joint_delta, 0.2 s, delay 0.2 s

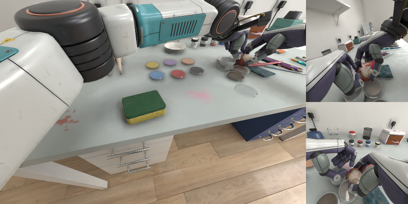R joints -11 77 59 111 89 -69 46, 547 -446 40, 21 49 -85, 92 -39 0, 42, tips 15 16 122, 24 73 123, 6 71 123, -8 29 65, -17 31 56. L joints 121 -17 -89 63 85 -31 42, 558 -425 50, -14 -52 -84, -61 71 -34, 0, tips 18 -34 104, 18 -62 104, 6 -36 87, -8 -31 78, -18 -32 70. Torso joints 64. Camera 242 -17 209, 67 -15 -73, -21 -98 0

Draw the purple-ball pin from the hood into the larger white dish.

R500499500501500501500485t501519497i499491499m500490497r500500500l500500500 L501493499497495500508501t500500500i500500500m500500500r500500500l501500501
